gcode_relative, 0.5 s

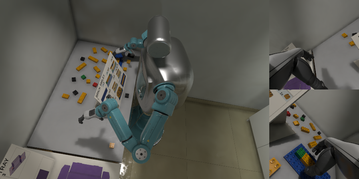R 247 -430 63, 6 -2 -100, 99 -16 6, 54, tips 15 13 125, 21 82 126, 4 81 126. L 463 233 244, 0 0 -100, -100 0 0, 96, tips 15 12 123, 21 -106 124, 4 -106 125. Base. Camera 369 666 1232, -16 -53 -83, -99 12 11

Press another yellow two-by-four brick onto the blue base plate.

T1 G91 G1 X91.1 Y-7.3 Z-3.5 A0.5 B1.3 C21.0 S52.8
